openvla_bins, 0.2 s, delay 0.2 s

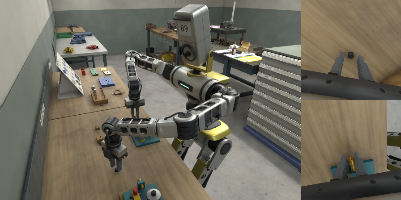R -93 98 1272, 1 90 44, 93 -17 33, 18. L -150 289 908, 1 90 44, 77 28 -58, 32. Base. Camera 690, 0 -90 -44

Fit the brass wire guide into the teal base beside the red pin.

129 130 125 128 128 128 0 128 132 130 128 128 128 74 128 128 128
